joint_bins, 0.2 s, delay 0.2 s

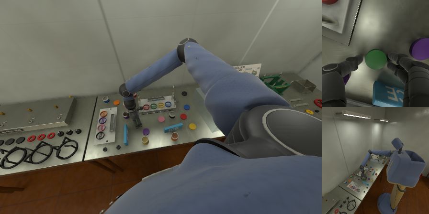R joints 81 28 -116 101 -61 -13 -19, 668 -114 22, 0 0 -100, -100 1 0, 66, tips 0 -45 177, 15 43 178, -15 44 178. Torso joints 929. Base. Head -30 52. Camera 122 -43 888, 53 -31 -79, -50 -86 0

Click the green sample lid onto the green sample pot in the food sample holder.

128 128 128 128 128 128 128 93 128 129 128 128 127 128 128 127 128 128 128 128 128 128 128
